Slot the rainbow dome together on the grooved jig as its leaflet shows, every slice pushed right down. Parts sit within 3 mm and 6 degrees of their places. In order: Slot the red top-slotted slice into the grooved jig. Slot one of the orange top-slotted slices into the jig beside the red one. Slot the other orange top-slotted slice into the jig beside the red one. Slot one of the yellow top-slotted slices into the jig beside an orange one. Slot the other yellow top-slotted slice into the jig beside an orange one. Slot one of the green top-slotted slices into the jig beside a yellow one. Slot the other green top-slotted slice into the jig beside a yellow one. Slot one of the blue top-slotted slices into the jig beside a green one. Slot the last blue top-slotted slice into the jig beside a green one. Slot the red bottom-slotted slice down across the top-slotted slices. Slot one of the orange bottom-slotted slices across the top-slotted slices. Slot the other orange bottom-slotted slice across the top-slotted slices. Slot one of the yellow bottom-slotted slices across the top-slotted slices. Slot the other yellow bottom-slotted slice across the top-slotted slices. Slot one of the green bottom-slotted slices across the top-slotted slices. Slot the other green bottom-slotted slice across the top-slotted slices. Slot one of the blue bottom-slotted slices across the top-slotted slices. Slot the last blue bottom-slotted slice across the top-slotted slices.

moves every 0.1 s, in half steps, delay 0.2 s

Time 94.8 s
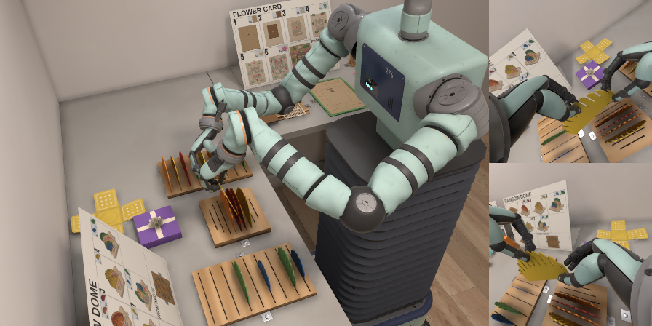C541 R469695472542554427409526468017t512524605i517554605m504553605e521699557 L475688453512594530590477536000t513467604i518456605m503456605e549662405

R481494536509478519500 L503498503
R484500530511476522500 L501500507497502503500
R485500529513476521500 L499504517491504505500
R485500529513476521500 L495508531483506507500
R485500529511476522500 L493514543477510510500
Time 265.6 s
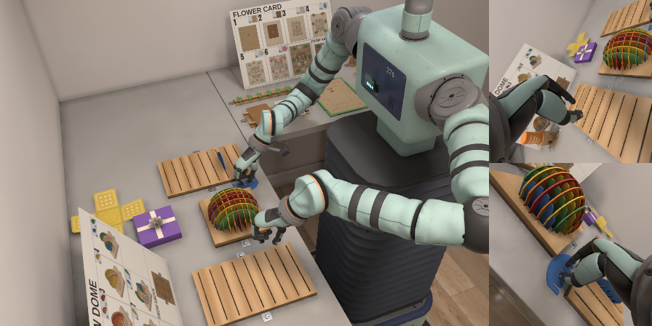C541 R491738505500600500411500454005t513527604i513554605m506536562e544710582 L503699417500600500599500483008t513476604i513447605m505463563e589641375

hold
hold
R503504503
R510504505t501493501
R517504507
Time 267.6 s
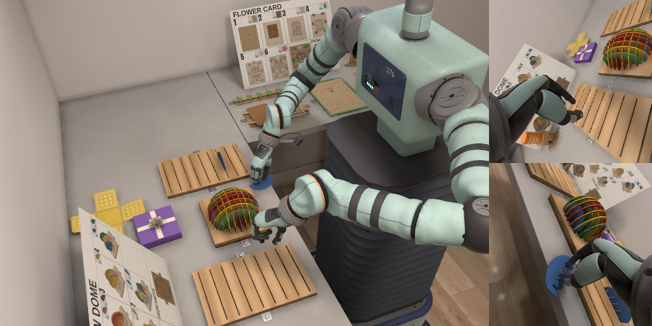C541 R502738507500600501436500423008t513524604i513552604m506536562e542705593 L503699417500600500599500483008t513476604i513447605m505463563e588641375

R503502500500472500500
R503502500500472500500i499506502
R501502501500472500500t500495501
R501502501500472500500i499507502
R503504500500472500500
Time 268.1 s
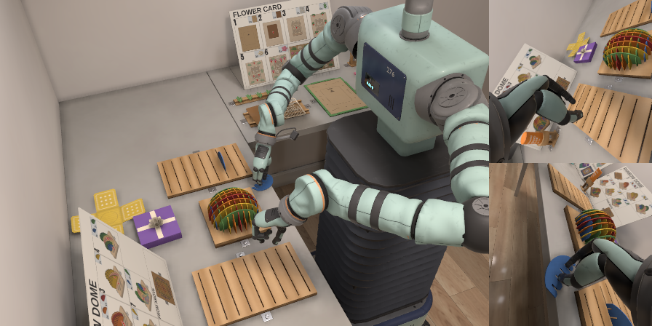C541 R503738506500600501459500409008t514524604i513552605m506536562e535699597 L503699417500600500599500483008t513476604i513447605m505463563e588641375

R503502500499474499500t498495501i499507501
R503502500499474499500
R501504499500472500500i499507501
R503502500500472500500
R501502501500472500500i499508501
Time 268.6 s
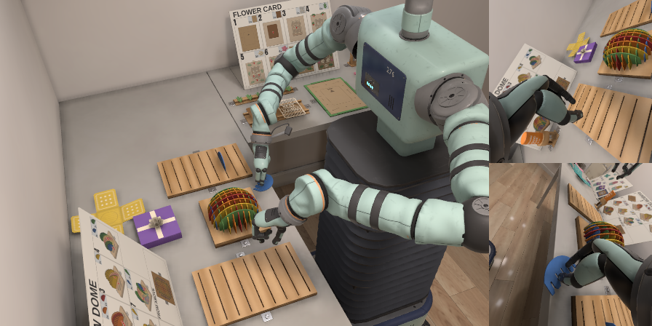C541 R503738506500600500483500401008t513524604i513553605m506536562e528693599 L503699417500600500599500483008t513476604i513447605m505463563e588641375

R501504499500472500500t498495502
R503504500500472500500
R503502500500472500500
R503504500500472500500
R506504500500472500500t498495500
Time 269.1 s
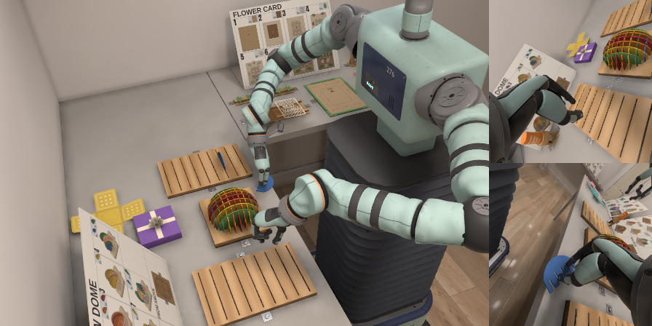C541 R504738506499600500509500400008t513525605i513555605m506536562e522688597 L503699417500600500599500483008t513476604i513447605m505463563e588641375

R507504502501472499500i499506501
R510502502501472499500
R510502502500474500500t501501499i500504501
R508502501500480500500t502504499i500502501
R504502502500488500500t502504499i500500501
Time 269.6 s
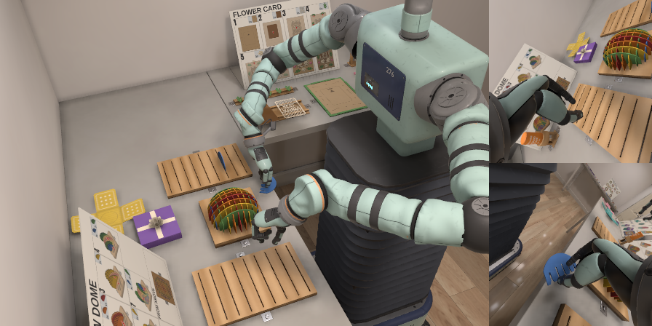C541 R505738505499600500535501406014t511520605i512557606m506536562e518686595 L503699417500600500599500483008t513476604i513447605m505463563e589641375

Rt502504499i500499500
R503502503501500499500
Rt503504499i501498499
Rt503505499i501497499
R501502501i501496499
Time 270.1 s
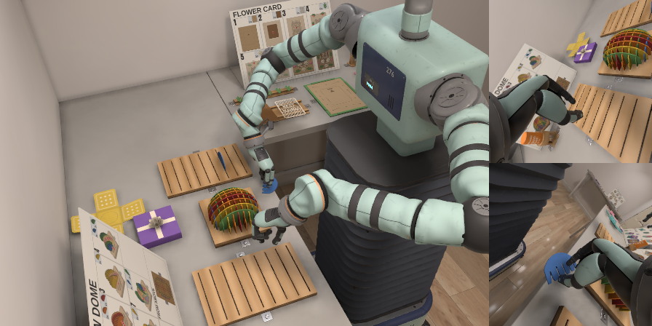C541 R506738505499600500541500409012t511523605i512558606m506536562e517685594 L503699417500600500599500483008t513476604i513447605m505463563e589641375

Ri501495499
R500502500t503506499i501494499
R497502500i501493499
R496502501t504507500i501493499
R496502501i501492499
R496502501t502503500
Rt501502499
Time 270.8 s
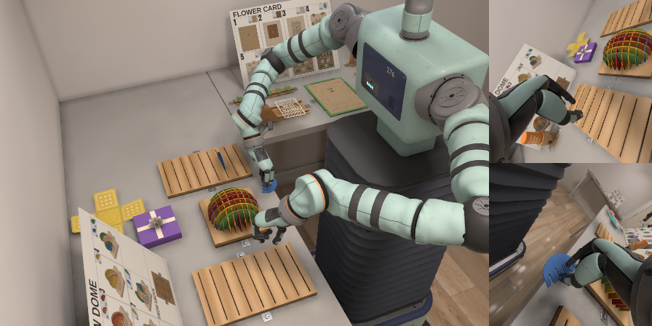C541 R505738505500600500541500409007t513526604i513554605m506536562e517685593 L503699417500600500599500483008t513476604i513447605m505463563e589641375

hold
Rt500502499
Rt500502499
hold
Rt499502500
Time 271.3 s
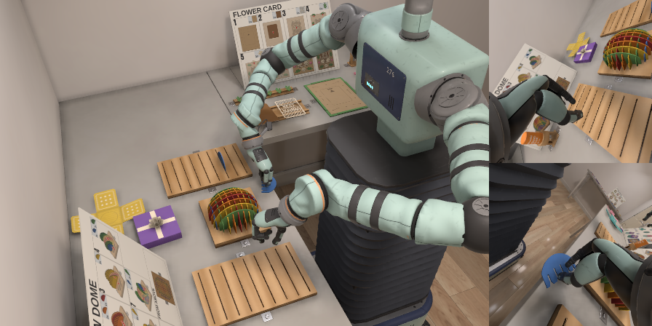C541 R505738505500600500541500409007t514525604i513553605m506536562e516685593 L503699417500600500599500483008t513476604i513447605m505463563e589641375

R500498503i500497499
R500492503
R500486500500504500500t499502499
R500480500500510500500t500499499i500502500
R501474501500516500500t500498500i500503501
R503468500500524500500
